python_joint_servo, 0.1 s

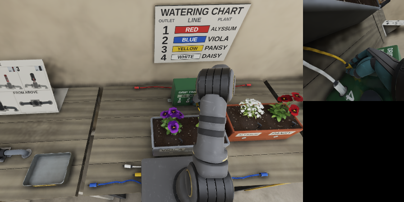R joints 3 46 -31 94 56 64 -159, 474 -129 889, 22 -19 -96, -6 98 -21, 9, tips 14 27 104, 19 48 107, 5 48 105. Torso joints 595. Base. Head -3 53. Camera 12 155 1559, 60 -3 -80, -5 -100 0
arm.servo_j([0.048, 0.798, -0.536, 1.647, 0.977, 1.124, -2.779])
arm.gripper.move(0.009)
arm.move_thumb(0.014, 0.027, 0.104)
arm.move_index(0.019, 0.048, 0.107)
arm.move_middle(0.005, 0.048, 0.105)
torso.move(0.595)
base.move(0.000, 0.000, 0.000)
head.move(-0.050, 0.932)

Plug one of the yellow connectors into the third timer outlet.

arm.servo_j([0.050, 0.820, -0.530, 1.601, 0.977, 1.136, -2.756])
arm.gripper.move(0.000)
arm.move_thumb(0.014, 0.055, 0.090)
arm.move_index(0.016, 0.031, 0.099)
arm.move_middle(0.004, 0.039, 0.100)
